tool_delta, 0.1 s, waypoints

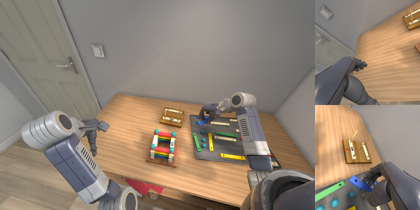R 274 507 475, 0 100 0, -53 0 85, 13, tips 15 32 124, 24 60 125, 5 60 125, -10 42 56, -22 41 51. L -243 422 289, 0 100 0, 13 0 -99, 96, tips 15 12 123, 21 -106 124, 4 -106 125, -13 -107 122, -28 -104 102. Base. Camera 626, 0 64 77, 100 0 0

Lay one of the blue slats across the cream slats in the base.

R521568477500500465488t500517494i499492497m500491496r500500500l500500500 L500500500 B500499500
